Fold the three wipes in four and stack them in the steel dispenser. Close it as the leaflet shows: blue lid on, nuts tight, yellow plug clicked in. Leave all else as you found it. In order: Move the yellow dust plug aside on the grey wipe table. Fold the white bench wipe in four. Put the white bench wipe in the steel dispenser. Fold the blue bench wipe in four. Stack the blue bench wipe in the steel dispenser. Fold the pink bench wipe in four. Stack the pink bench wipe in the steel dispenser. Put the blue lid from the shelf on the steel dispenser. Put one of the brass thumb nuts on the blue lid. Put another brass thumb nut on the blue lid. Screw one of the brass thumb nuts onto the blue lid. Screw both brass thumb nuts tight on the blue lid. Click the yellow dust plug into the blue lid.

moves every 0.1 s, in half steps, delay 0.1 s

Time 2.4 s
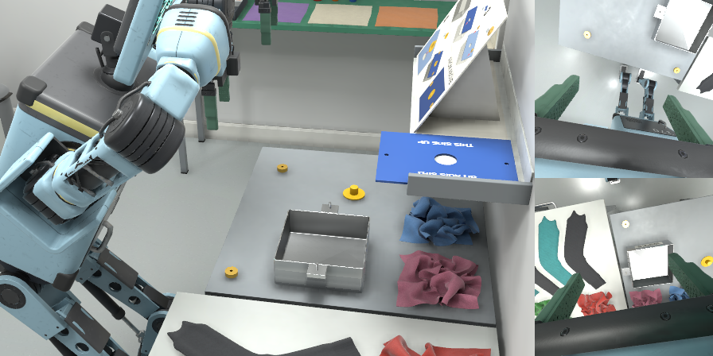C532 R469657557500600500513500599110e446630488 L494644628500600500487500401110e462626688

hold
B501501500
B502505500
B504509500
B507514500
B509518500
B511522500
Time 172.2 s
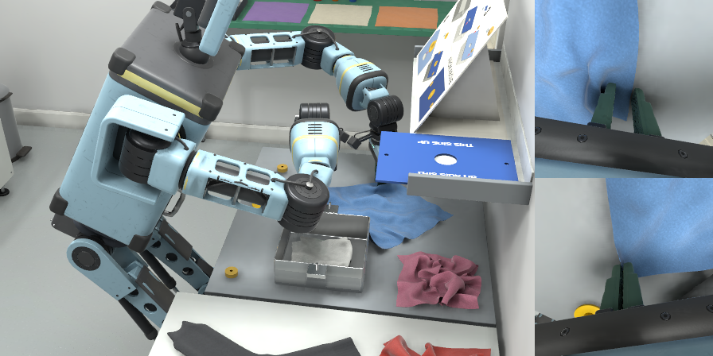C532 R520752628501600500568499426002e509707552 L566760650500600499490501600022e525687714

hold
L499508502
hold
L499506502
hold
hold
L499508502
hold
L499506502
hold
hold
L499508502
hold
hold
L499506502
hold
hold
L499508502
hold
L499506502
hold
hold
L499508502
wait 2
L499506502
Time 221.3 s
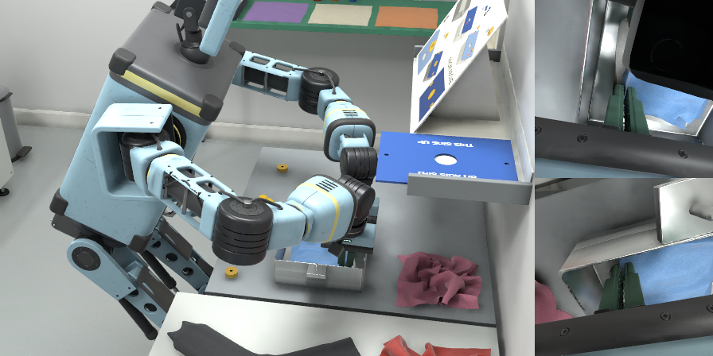C532 R533756556497599513402495519011e481682496 L537755575493599489402495518011e524693656

R504500499500500500504 L504500499500500500504
L504500499
R502500499
L502500501
hold
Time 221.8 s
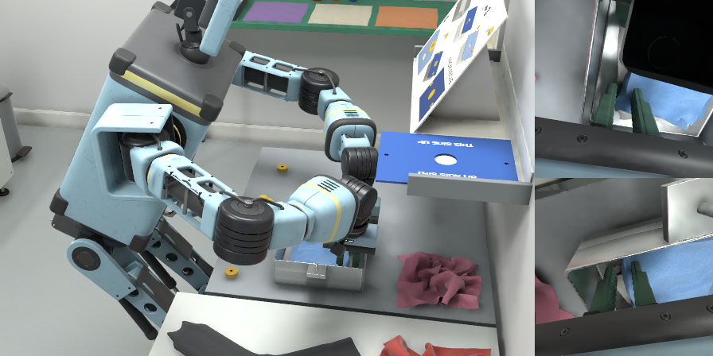C532 R534756555497599513402495519020e482682496 L537755574493599489402495518020e523693656

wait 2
R499492502 L500492500501500498500
R499484502 L500484500
R498474501501500498500 L498474501501502498500
R494466500499500496500 L494468500499502496500
R487462503 L487464503499500496500
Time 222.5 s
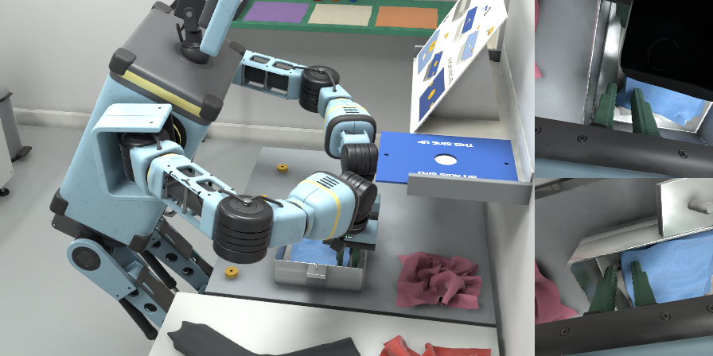C532 R534752556498599513402495519020e481681496 L537752575494599489402496519020e524691656

R481462503499500496500 L480462505499500496500
R474464503499500496500e479478486 L475464507499500496500
R470466502499500496500 L473466509499500496500
R470466502 L470466510e506472514
R470466502 L472466511
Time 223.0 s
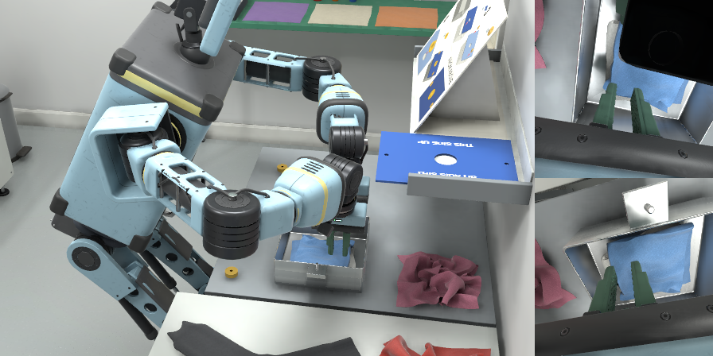C532 R527741556503599512402500519020e475675492 L531741576499599488402501519020e526684661

R473468501 L474468509
R475472499 L477470508
R481478501 L481478507
R487486501 L488486505
R494494500 L495494503
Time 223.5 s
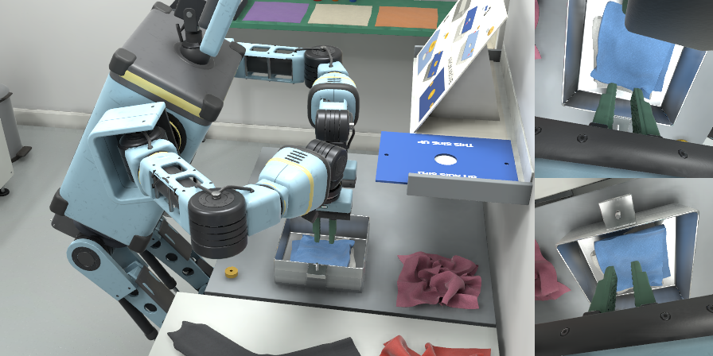C532 R521734557503599512402500519020e471673489 L525734579499599488402501519020e527680663

hold
hold
R504498509499498502500 L501498511
R507498519499494502500 L502498523502502501503
R512496532498488499500 L506496539504504501500
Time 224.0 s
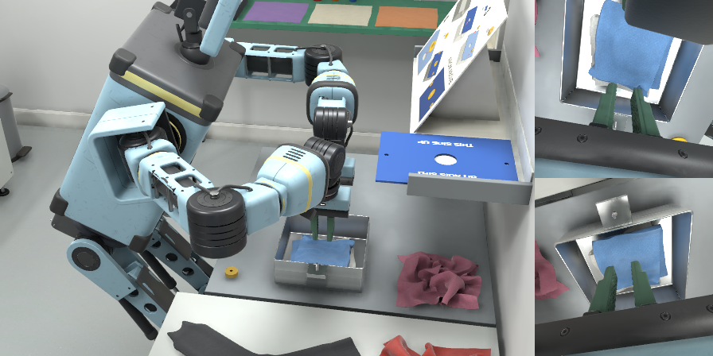C532 R521733558501599512402499517020e473673491 L525733580498599488402501519020e527679665

R515496542498482499503 L508496554504506499506
R517496549496480501500e550486537 L509496563504508499500
R518496553496478501500e549486539 L510498569506508500503
R518496553496476499500e548490543 L509498571506508500500
R516500552498476499500e546494544 L510500569504508499500
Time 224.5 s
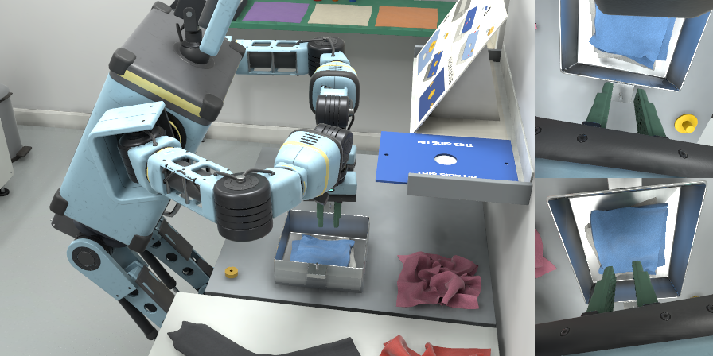C532 R525732569500600509400499502023e483670498 L527732594498600492403500525029e530679676

R516500552498476499500 L510500567504510499500
R517500551496474499503 L512502568506510500500
R518502553496472499500 L514502568504512499500e497492555
R518504555496470499500 L516504569504514499500
R518504555496468499500 L518506568504514499500
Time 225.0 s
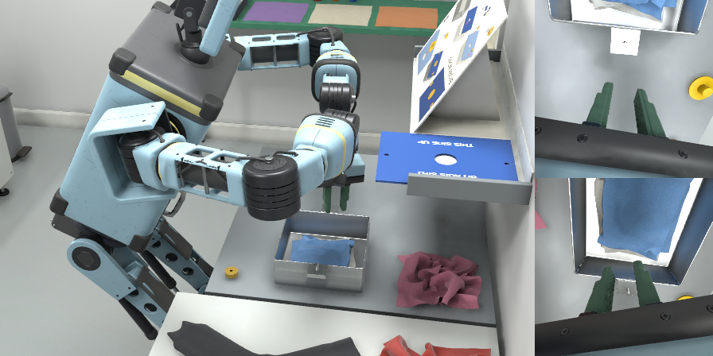C532 R529732583498600506403500477026e495669511 L530732613499600497406500534029e530678693

R516506552497466497500 L520508568504516499500
R517508551497466497500 L523508567502518499500
R516508548497466497500 L523510565502518501500
R517510542499464498500 L524510563502518501500
R517512536498464499503 L524510563502518499500e483498553
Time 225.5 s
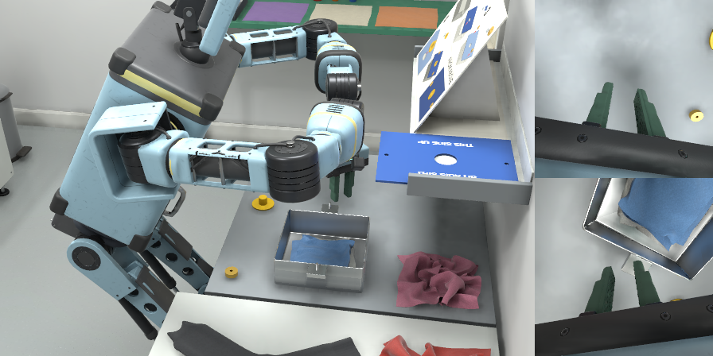C532 R534734599499600501417500445026e506671528 L536735634499600500413499550029e526680712

R515514529498464499500 L527510560501518498500
R512516524499464498500 L527512558500520500500
R513524520501464498500 L532516557500520500500
R514534518500464500500 L534518555500520500500
R514544516500464500500 L537520552500520500500
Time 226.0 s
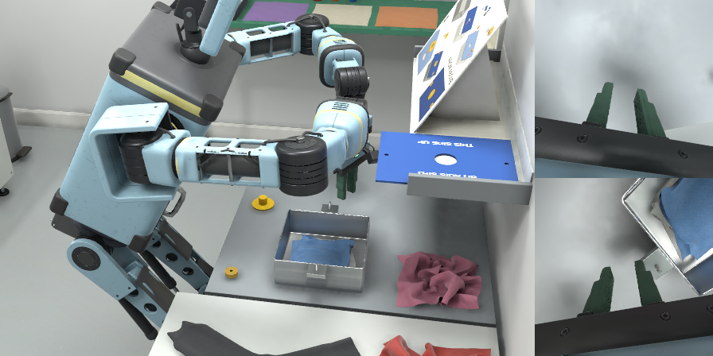C532 R538739606499600500441500419029e509675536 L545738650500600500424500565029e521681725

R513550514500464500500 L540522549500520500500
R510550509500468500500e506522516 L541522547500518500500e488504521
R509548507500470500500 L538520542500516500500
R507538504502478499500 L531514532501514498500
R504526501502486499500 L519510520501510498500
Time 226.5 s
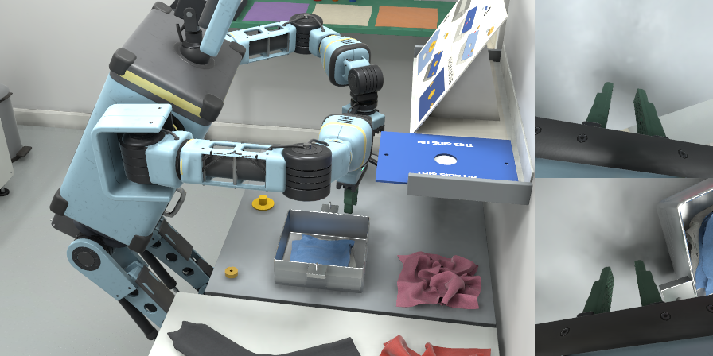C532 R541751609499600500466499406029e511681540 L554744662499600500436500576029e518683730

R502512499500492500500 L510506509
hold
hold
hold
Re499512498
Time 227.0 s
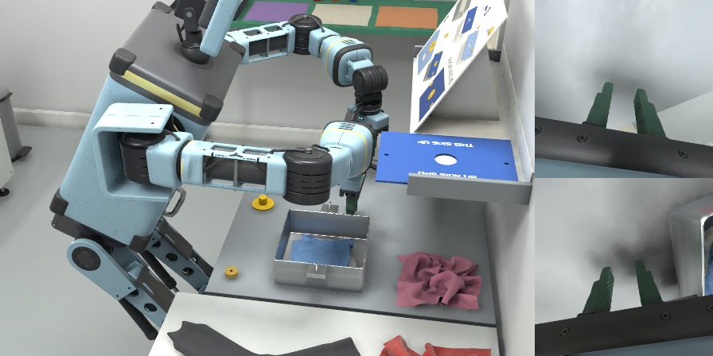C532 R542755609499600500473500404029e511683540 L557745664500600500439500579029e518684731

Re496538493
Re494556492
Re493562496
Re490560499
Re489560503
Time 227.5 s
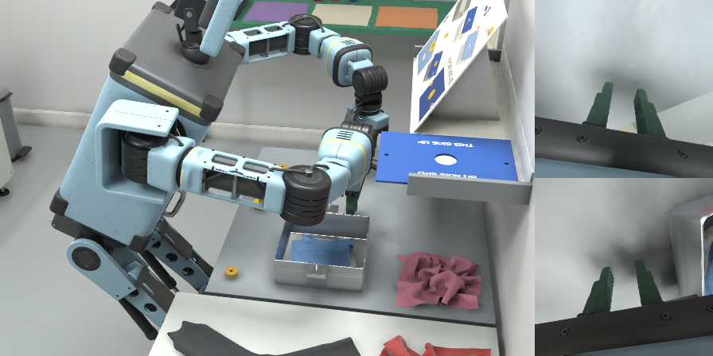C532 R542755609499600500473500404029e509697539 L557745664500600500439500579029e518684731

Re488560507
R500502500e487560511
Re485556515
R500502500e487546515
Re493522509
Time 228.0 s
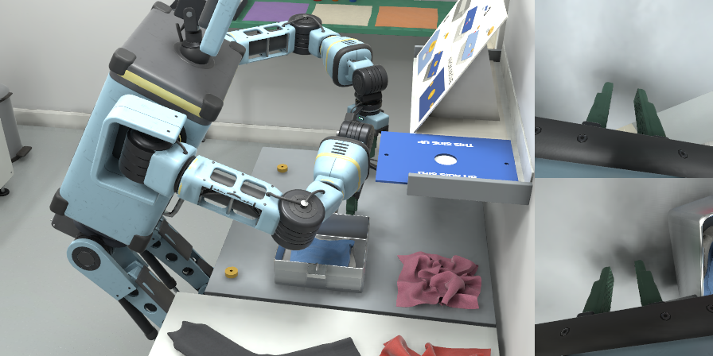C532 R542755609499600500473500404029e506709541 L557745664500600500439500579029e518684731

hold
hold
hold
R512500495500498500500
R524502490500496500500
R536504483501490498500
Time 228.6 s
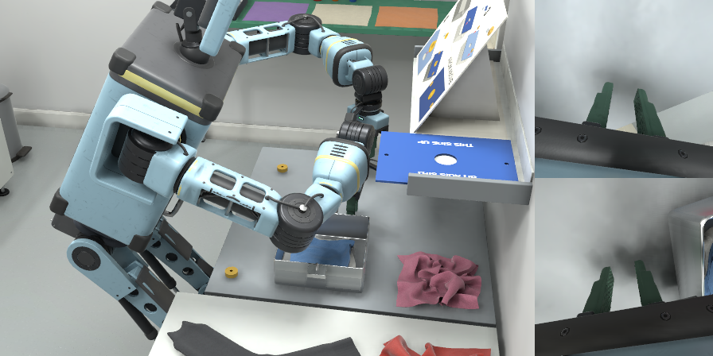C532 R543755608499600500474500403029e505712542 L557745664500600500439500579029e518683731

R546506476501486498500
R551506467500484500500
R550504462500484500500
R545502457499484498500
R541502451501484498500
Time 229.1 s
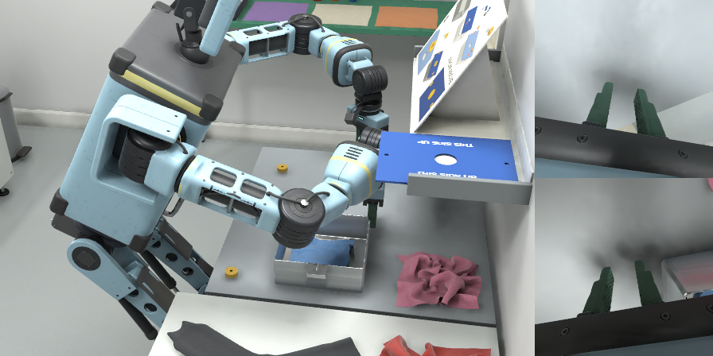C532 R555756601499600500486500401029e506709541 L557745664500600500439500579029e518683731

R533500449500484500500
R525500449500486500500
R518500459500490500500
R512500472500494500500
R506500487
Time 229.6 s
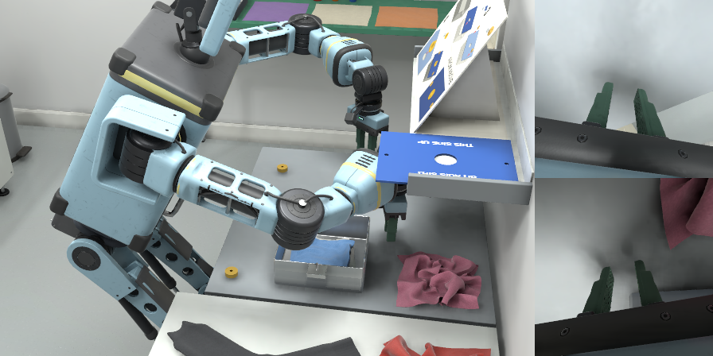C532 R563757588500600500499500400029e506706536 L557745664500600500439500579029e518683731

R501500496
hold
hold
R500500492500498500500
R503500482
R507500469500496500500
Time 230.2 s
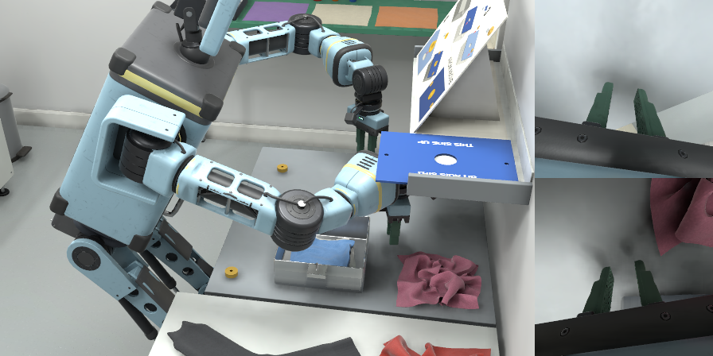C532 R564756585500600500501500400029e505706534 L557745664500600500439500579029e518683731

R510502457500494500500
R509502453
R509502455501496498500
R506502464
R502502478498498499500
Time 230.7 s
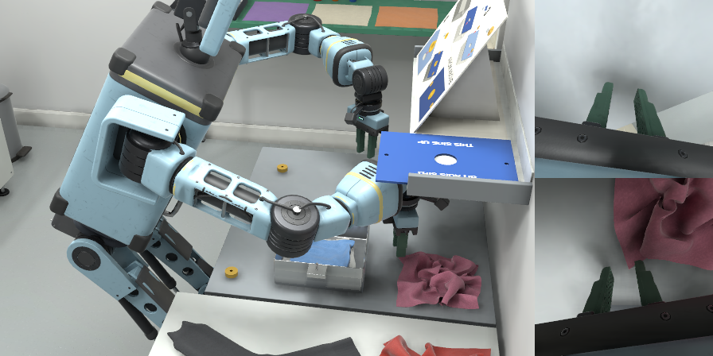C532 R566757574501600500505500400029e503705529 L557745664500600500439500579029e518683731

R501502490
hold
hold
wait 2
R500504500
R500506500
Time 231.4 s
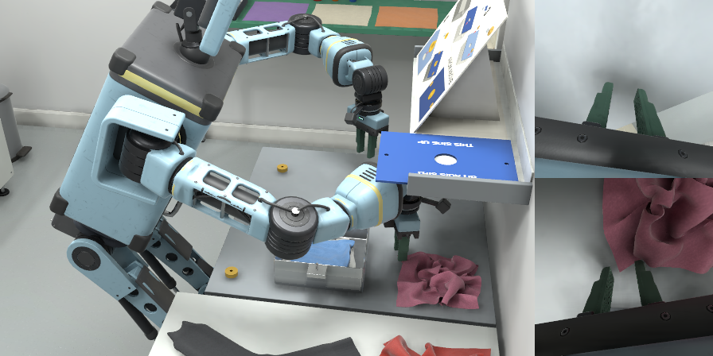C532 R566757572501600499506499400029e503705528 L557745664500600500439500579029e518683731

R500508500
R500506500
R500506500
R500506500
R500508500
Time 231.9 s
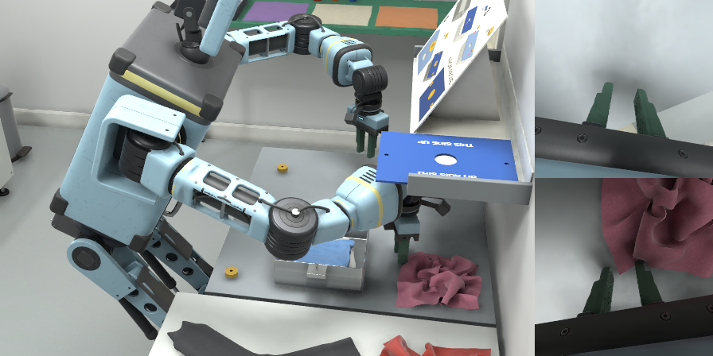C532 R566759572501600499506499400029e502706528 L557745664500600500439500579029e518683731

R500508500
R500506500
R500500500
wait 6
R500502500
R500504500
R500506500
R500506500502498501493
hold
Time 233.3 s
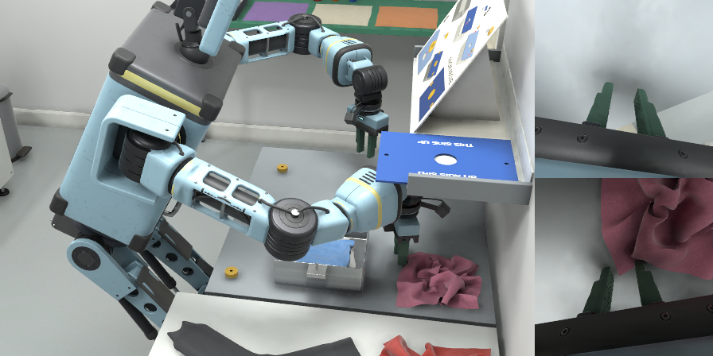C532 R566760572501600500506500400027e502706528 L557745664500600500439500579029e518683731

R500508500
hold
R499506502500500500490
hold
R499508502499500502497
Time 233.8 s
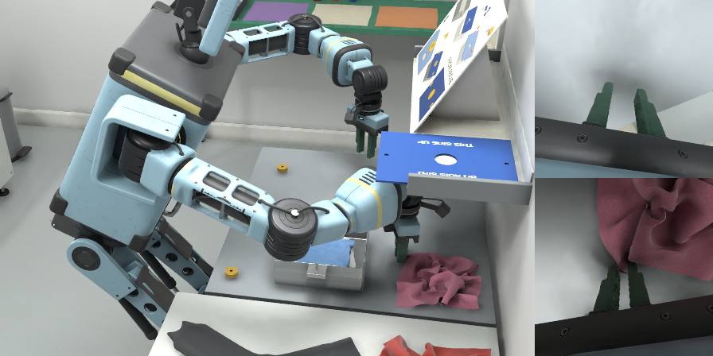C532 R567760572501600500506500400012e502706528 L557745664500600500439500579029e518683731

hold
R500506500502500501490
hold
hold
hold
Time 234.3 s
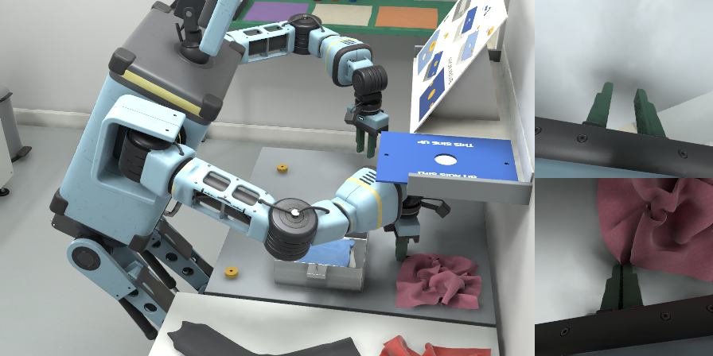C532 R567760572501600500506500400002e502706528 L557745664500600500439500579029e518684731

R498508499
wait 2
R500506506499500502500 L503502503500502500500
R499504516 L505502505500506500500
R500500531499498502500 L507504510500512500500
R501498542499496502500 L511504513500516500500
R502494551499496502500 L512506516500518500500
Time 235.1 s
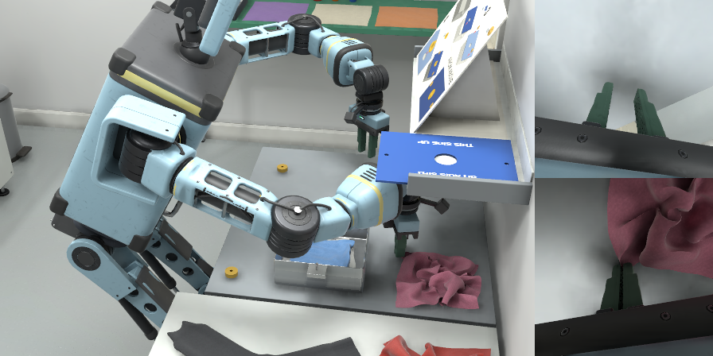C532 R567760577500600500507500400002e503706530 L558746666500600500444500583029e517684732

R501494554500494500500 L512506516500518500500
R501496554500494500500 L512506516500516500500
R501496554500494500500 L512504516500516500500
R499496556500494500500 L510504515500516500500
R499498556500494500500 L510506515500514500500
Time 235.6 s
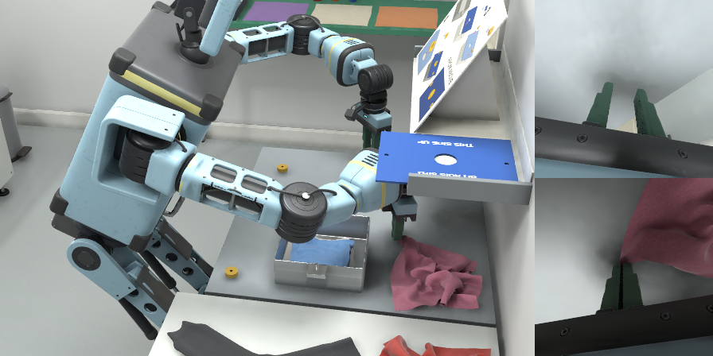C532 R567759591499600499513500401002e507705541 L561747670500600500459500591029e516685733

R499498554500494500500 L509506513500514500500
R497498555500492500500 L509504511500514500500
R494498557500492500500 L509504511500512500500
R492498556500492500500 L507504510500512500500
R491498556500492500500 L507504510500512500500
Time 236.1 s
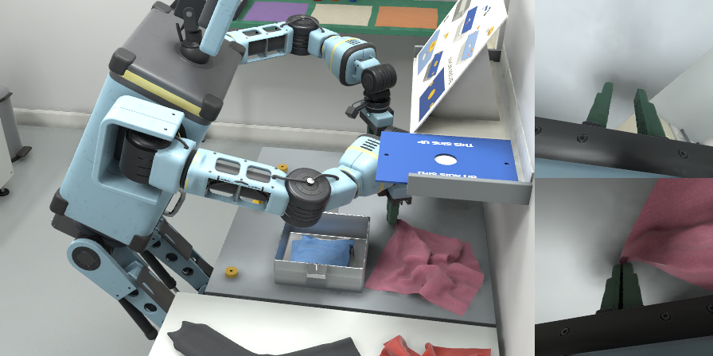C532 R566758607499600499519499402002e510704553 L564748674500600500470500596029e516685734

R489498555502492499500 L507504510500510500500
R487496553502492499500 L506502508500508500500
R482496549500492500500 L503502505500506500500
R479494546500492500500
R473494544500492500500 L500500500500502500500
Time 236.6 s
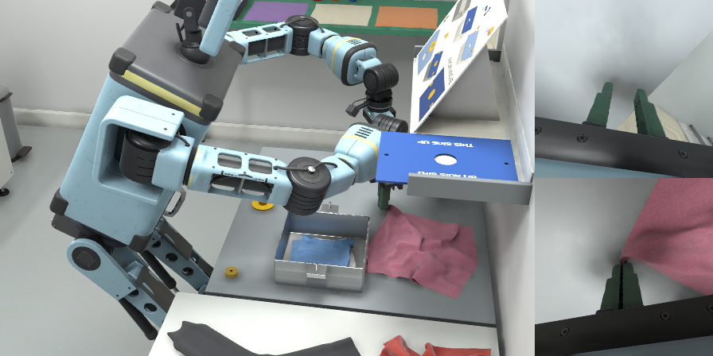C532 R562757621500600500527500404002e511704563 L565749676500600500478500598029e515686734

R467490543500492500500
R461488541499492502500
R456488537499492502500
R452490530500494500500 L500500500500498500500
R451494517500496500500
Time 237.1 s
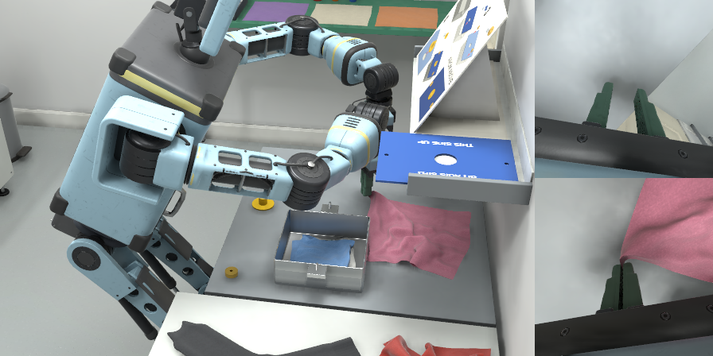C532 R552754632499600499534499406002e510704567 L565749676500600500479500598029e515686734

R452496509502496501500
R450496507502496501500
R448496506499496502500
R448496506
R446496506500498500500
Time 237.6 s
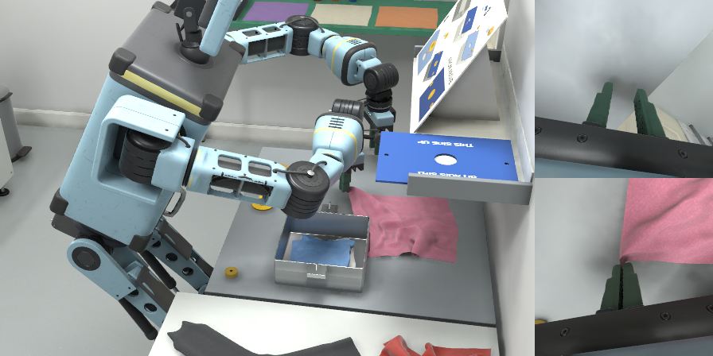C532 R536753635499600500537500407002e510707563 L565749676500600500478500598029e515686734

R447498504
R451500503e503494490
R463500504499498502500e504488493
R476498504
R487500501
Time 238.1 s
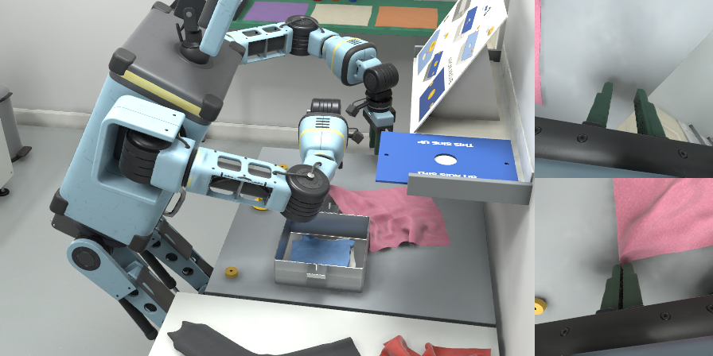C532 R526753636499600500538500407002e510707561 L565749676500600500478500598029e515686734

hold
hold
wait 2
R494500500 L502502494
R485498502 L502502486
R475498501501498498500 L501504475
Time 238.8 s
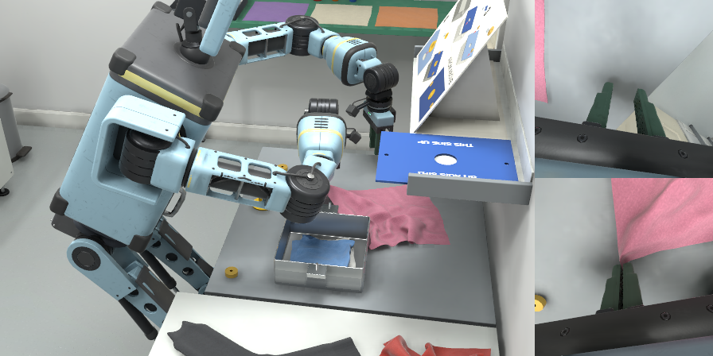C532 R524752636499600500538500408002e510707561 L566749675500600500478500598029e515686734

R466498503e502492494 L502504469e514496481
R460500503500496500500e505480495 L504504464e515496475
R456500502e503486497 L503504461e516500473
R458500503500498500500 L502508463
R462498502500498500500 L503506466499500498500
